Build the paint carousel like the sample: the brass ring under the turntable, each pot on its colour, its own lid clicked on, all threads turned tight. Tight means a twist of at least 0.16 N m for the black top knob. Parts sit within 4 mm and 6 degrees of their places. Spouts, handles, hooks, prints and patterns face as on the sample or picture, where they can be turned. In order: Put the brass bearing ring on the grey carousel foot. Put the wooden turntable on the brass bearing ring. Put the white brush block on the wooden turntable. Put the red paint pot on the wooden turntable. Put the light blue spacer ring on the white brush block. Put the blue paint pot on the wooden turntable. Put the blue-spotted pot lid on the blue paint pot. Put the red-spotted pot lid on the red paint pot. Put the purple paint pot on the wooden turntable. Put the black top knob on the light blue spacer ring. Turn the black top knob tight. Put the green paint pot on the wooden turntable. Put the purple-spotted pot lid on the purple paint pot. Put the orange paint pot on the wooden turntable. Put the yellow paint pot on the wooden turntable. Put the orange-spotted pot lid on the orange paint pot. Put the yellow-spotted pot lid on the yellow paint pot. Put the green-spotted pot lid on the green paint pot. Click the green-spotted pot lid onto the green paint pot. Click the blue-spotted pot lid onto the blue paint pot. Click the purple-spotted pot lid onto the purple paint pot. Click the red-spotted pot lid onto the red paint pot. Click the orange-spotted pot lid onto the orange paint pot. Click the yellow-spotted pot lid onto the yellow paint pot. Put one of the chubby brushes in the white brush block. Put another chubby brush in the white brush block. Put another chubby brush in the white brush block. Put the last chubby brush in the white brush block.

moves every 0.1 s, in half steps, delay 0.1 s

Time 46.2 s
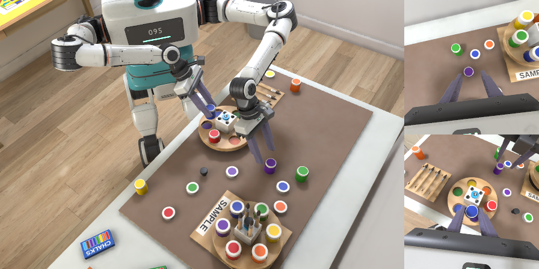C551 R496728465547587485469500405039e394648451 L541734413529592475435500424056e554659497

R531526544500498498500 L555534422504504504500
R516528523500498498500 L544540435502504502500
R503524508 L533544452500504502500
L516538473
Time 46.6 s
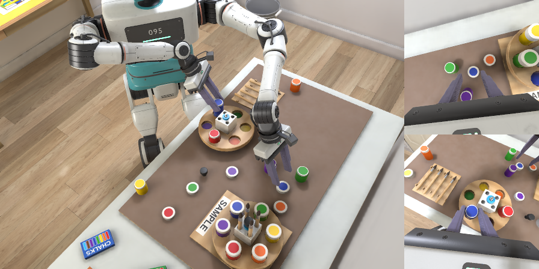C551 R502733473548587485471500404039e406650453 L552742398526594478433501426056e546668488

R500504500 L505528488
L498514496
hold
L500502498500500500500
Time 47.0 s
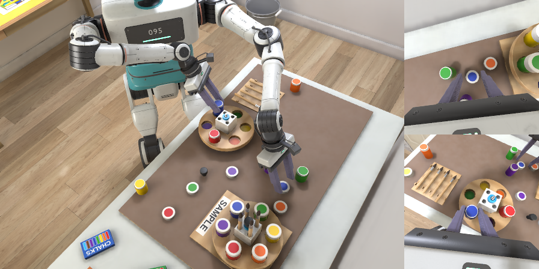C551 R502734473548587485471500404039e406651453 L554747396525594477433500426056e543672485

L500500500
hold
hold
hold
R498504500
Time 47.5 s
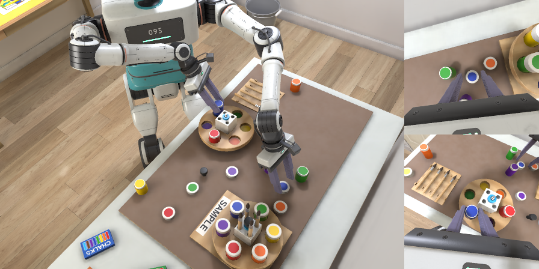C551 R502734473548587485471500404039e406651453 L554747396525594477433500426056e543673485

R498512500500498500500 L500502500
R500518500 L500512498
R500518498 L500524498
R500518500 L500526498
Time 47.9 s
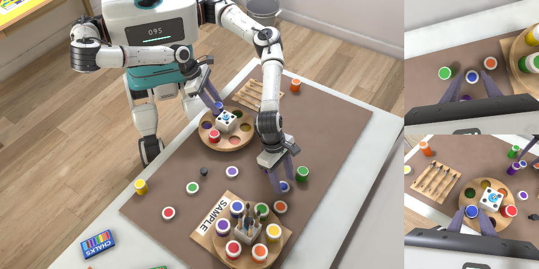C551 R502737473548587486472500404039e406652452 L554749396525594477433500426056e543673485

R500516500 L500520500
hold
Re500494502
L500500500
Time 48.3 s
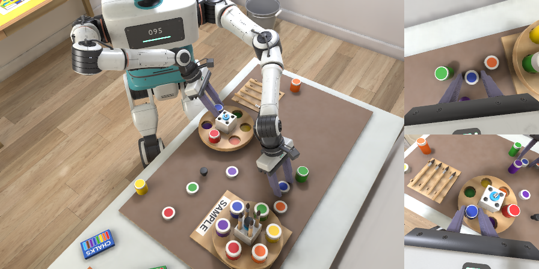C551 R502740473548587486472500404039e407654452 L554752395525594477433500426056e542675484

R500500500500500500511 L500500500500500500460
L500500500500500500460
L500500500500500500460
L500500500
hold
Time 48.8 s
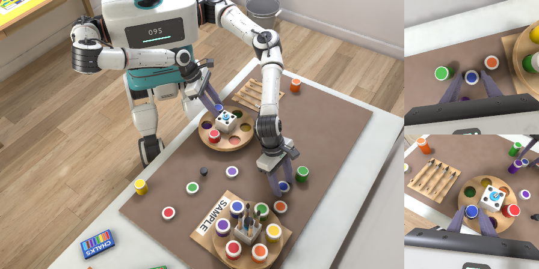C551 R502740473548587486472500404047e407653452 L554752395525594477433500426048e542675484

L498500500500500500460
L500500500500500500490
L500500500500500500490
R500492500 L500492500500500500490
R500476502 L500478500
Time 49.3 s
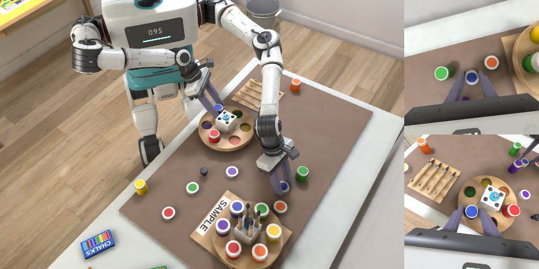C551 R502740473548587486472500404050e407653452 L554752395525594477433500426041e542675484

R495456488500504500500 L495454508500498500500
R484442465500510502500 L489430517500496500500
R474450438502516504500 L478422535500494500500
R465474418502520504500 L464430554500494500500e532440536
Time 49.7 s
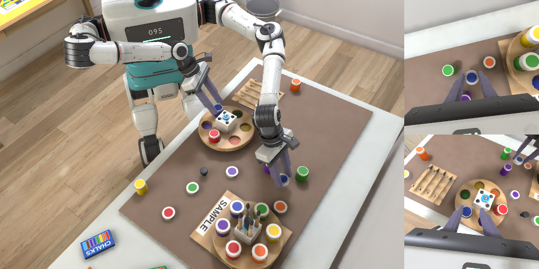C551 R500729468547587483467500406050e403648453 L552741398526594477434500425041e545670486

R460496403502522504500 L455444567502494500500
R459508399502522504500 L449458577502492500500
R459516401502522504507 L444470580502492500500
R458518403502522504500 L442480582502492502500
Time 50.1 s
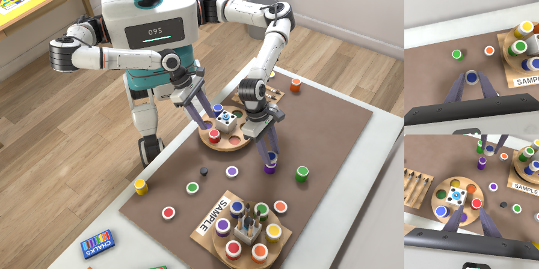C551 R491729447541589478452500412050e393649450 L542729413528594478438500421041e552658495

R459518401502524504500 L442484584502492502500
R461518401504522506500e482512495 L442484584502490500500
R460516403504522504500 L442484584502490500500
R459516401502522504500 L442484584504492502500e503472520
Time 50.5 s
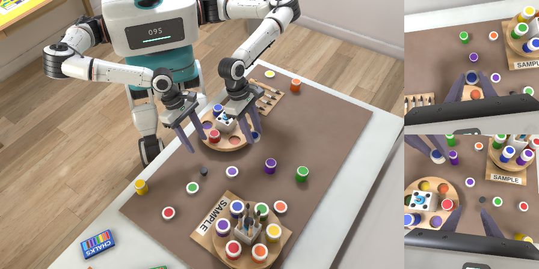C551 R482733425533591474438501422057e387653448 L529725431529593479443499418041e556653503

R459518401502522504500 L442484584504492502500
R458518403502522504500 L442486586502492500500
R458516403502522504500 L442488584502492500500
R460516403502522502500 L440490584502492502500
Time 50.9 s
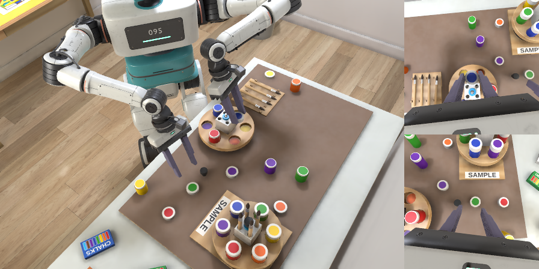C551 R472737404526592472425500433057e385658446 L517721450530594481448500415041e557648507

R460518405502522502500 L440498584502492502500
R460520407502522502500 L442512582502492500500e477478486
R466522414502520502500 L453528567502492500500e473484480
R471524428502518502500 L467544546
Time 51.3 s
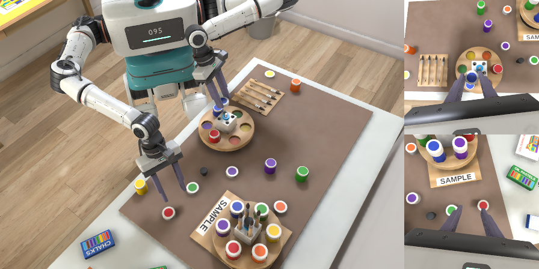C551 R463741383520593470415501447057e388665445 L505722468531594483453499412041e553643506

R481524451500512502500 L480548525502496502500
R490524473500506502500 L491538509
R495518488 L498522502
L500508500
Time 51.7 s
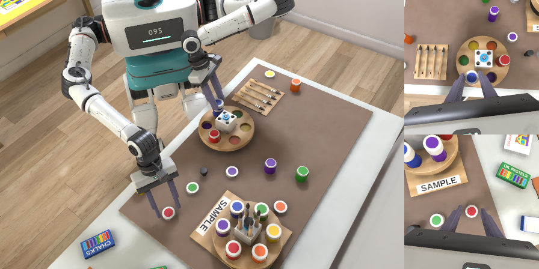C551 R459746374516594471412500453057e394671445 L501730473531594484455500411041e550645501

R500500500498502500500 L500502500
hold
hold
hold
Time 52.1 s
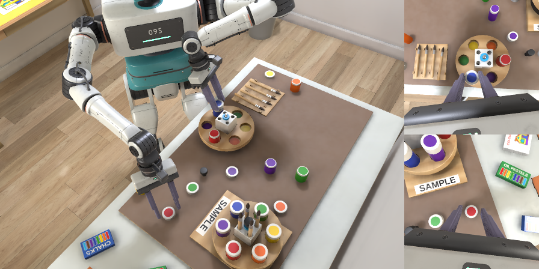C551 R459747374516594470411500454057e394672445 L501731473531594484455500411041e550645501

L500506500502500500500
R500502500 L502512500
R500512500 L502512500
R500524500 L500510502
R500526500 L500510500
